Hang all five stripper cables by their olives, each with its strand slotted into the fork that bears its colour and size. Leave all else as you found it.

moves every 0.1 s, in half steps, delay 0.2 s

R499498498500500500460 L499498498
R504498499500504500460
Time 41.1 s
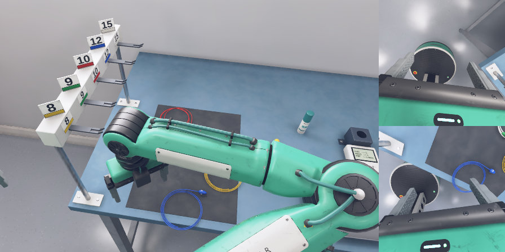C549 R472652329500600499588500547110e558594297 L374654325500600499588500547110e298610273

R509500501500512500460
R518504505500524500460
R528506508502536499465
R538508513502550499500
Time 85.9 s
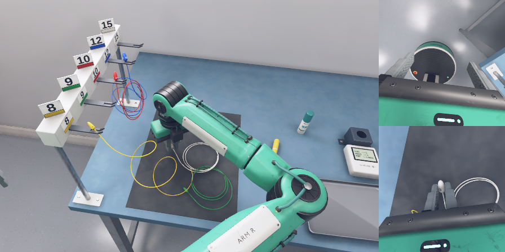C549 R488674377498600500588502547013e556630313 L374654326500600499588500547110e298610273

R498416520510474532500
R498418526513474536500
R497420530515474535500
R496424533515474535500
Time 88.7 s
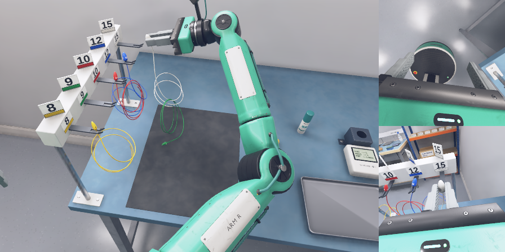C549 R471606419405526516516500599013e543631329 L374654325500600499588500547110e297609273

R477502501
R475502502
R477500501
R477498501
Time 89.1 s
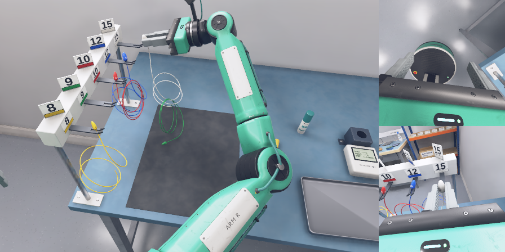C549 R468607420405526516516500599013e542632330 L374654325500600499588500547110e298609273

R477498501
R477498499
R479500498
R483502499
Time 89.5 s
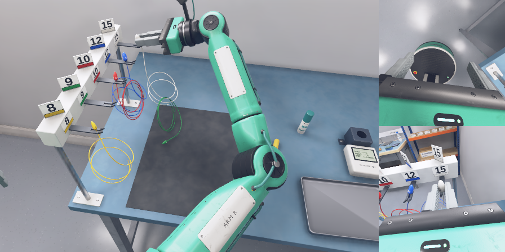C549 R463607421405526516516500599013e540632332 L374654325500600499588500547110e298609273

R487504500
R493504498
R497502497
R499500496
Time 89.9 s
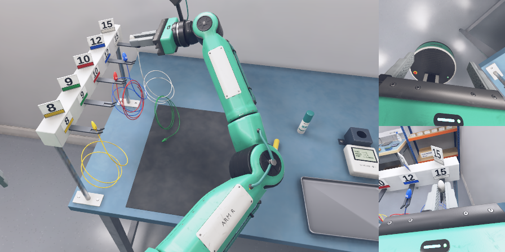C549 R460608421405526515516500599013e539633333 L374654325500600499588500547110e298609273

hold
hold
hold
hold
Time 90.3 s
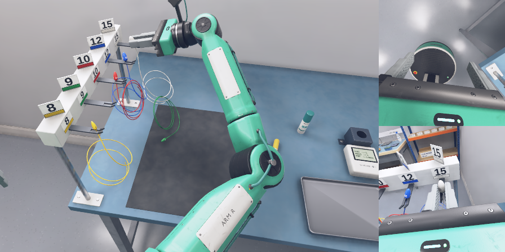C549 R459609421405526516516500599013e539633333 L374654325500600499588500547110e298609273

hold
hold
hold
hold
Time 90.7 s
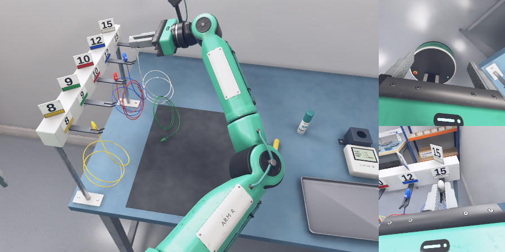C549 R459609421405526516516500599013e539633333 L374654325500600499588500547110e298609273

hold
hold
hold
hold
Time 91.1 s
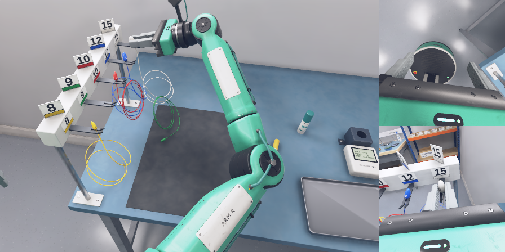C549 R459609421405526516516500599013e539633333 L374654325500600499588500547110e298609273

hold
hold
hold
hold
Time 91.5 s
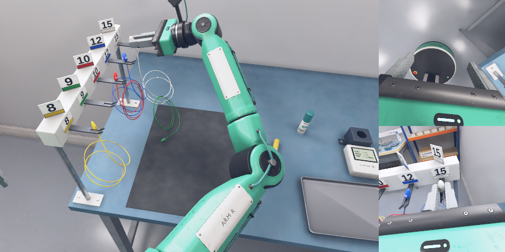C549 R459609421405526516516500599013e539633333 L374654325500600499588500547110e298609273

hold
R499498498500500500516
hold
hold
hold
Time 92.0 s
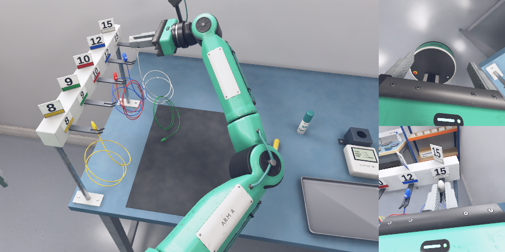C549 R459609421405526516516500599023e539633333 L374654325500600499588500547110e298609273

R501496496
R506494494
R517492493
R532490490502500499500
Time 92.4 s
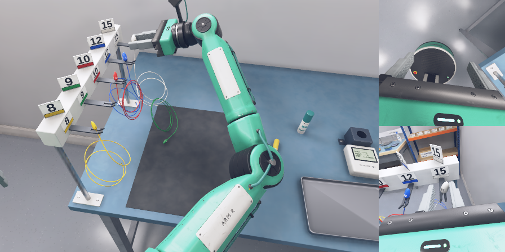C549 R460609421405526516516500599029e539633333 L374654325500600499588500547110e298609273

R546490487503498497500
R557494482507496489500e515488487
R562502478510494480500e518480484
R561514472516492472500e516484484
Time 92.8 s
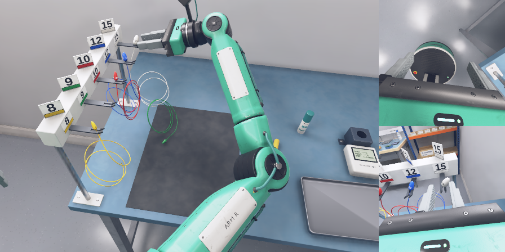C549 R467608420405528515515498599029e541632331 L374654325500600499588500547110e298609273

R554528466520488464500
R544542461521486460500
R537552457522484457500
R526560456520482458500
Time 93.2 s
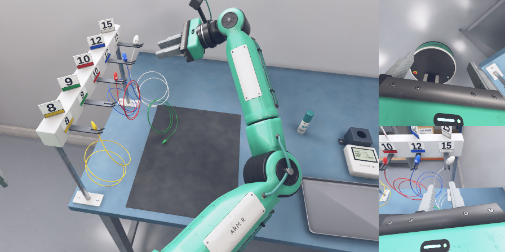C549 R480613414412546513506483598029e546629326 L374654325500600499588500547110e298609273

R520564458520478458500
R514568458518476459500
R510570459516476457500
R508572460514476458500
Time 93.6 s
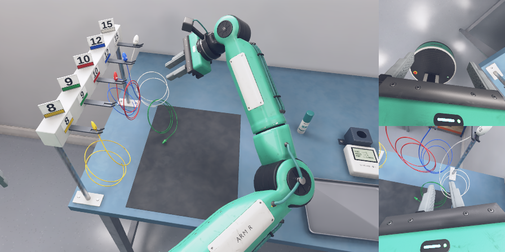C549 R486626406428569511485469594029e551629320 L374654325500600499588500547110e298609273

R504572461513474460500
R501574464511472461500
R500574466508470460500
R497574470506470460500
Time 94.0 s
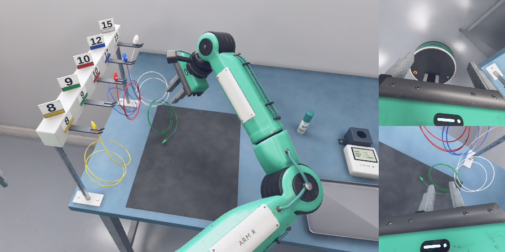C549 R487642398450586508459468585029e554629316 L374654325500600499588500547110e298609273

R493576473504468461500
R495576477502468461500
R494572481501470462500
R493566485500472466500e479508528
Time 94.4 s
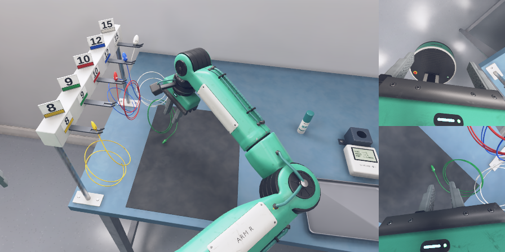C549 R487659392475597503433480571029e553630317 L374654325500600499588500547110e298609273

R494552489500478473500
R496534493500484481500
R496520495499490490500
R499506496
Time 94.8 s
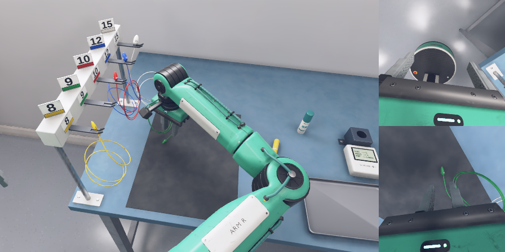C549 R486672390497600501418497557029e550632321 L374654325500600499588500547110e298609273

hold
hold
hold
R497498499
R496500495500502500500
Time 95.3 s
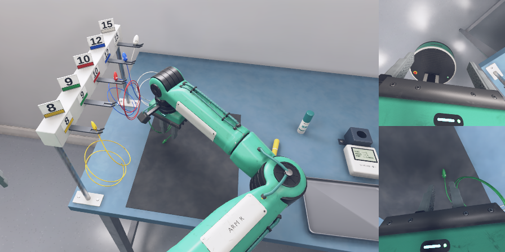C549 R486674389500600500416500555029e549633322 L374654325500600499588500547110e298609273

R494504494
R491504492498502501500
R491504492498502501500
R491504492498504501500
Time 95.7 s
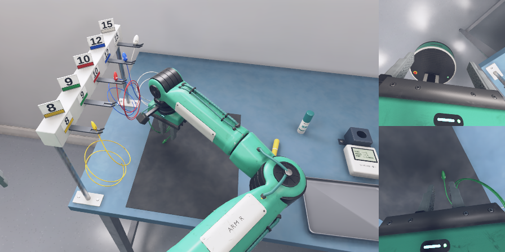C549 R485675389500600500417500556029e549633323 L374654325500600499588500547110e298609273

R491504492
R491504492498502501500
R491504492498502501500
R491504492499504503500
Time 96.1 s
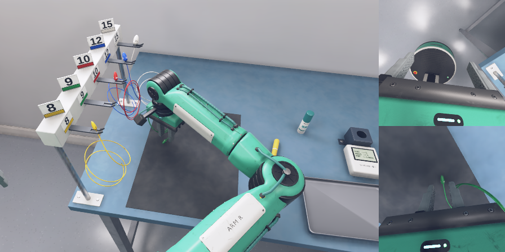C549 R483676388499600498418500557029e549634323 L374654325500600499588500547110e298609273

R491506492
R496506493
R496506495
R499508496
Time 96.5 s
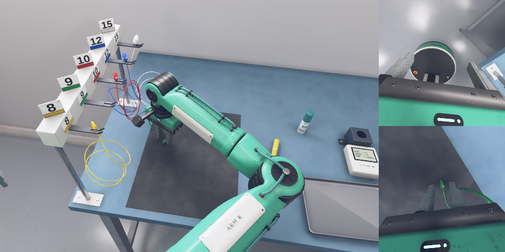C549 R481678386498600497419500559029e549634323 L374654325500600499588500547110e298609273

R499508498
R499508498
R499508498
R499508498
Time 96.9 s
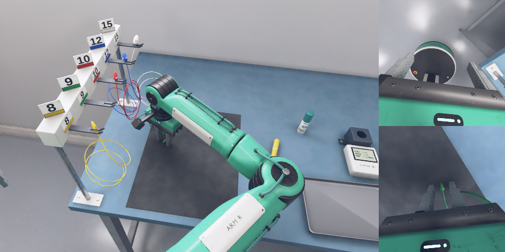C549 R481680386498600497419500559029e549634323 L374654325500600499588500547110e298609273

R499508498
R499508498
R499498498
hold
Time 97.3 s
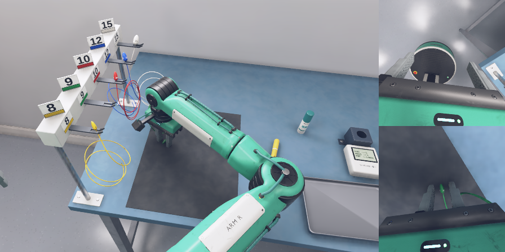C549 R481682386498600498419500559029e549635323 L374654325500600499588500547110e298609273

hold
hold
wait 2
R499498496500500500471
hold
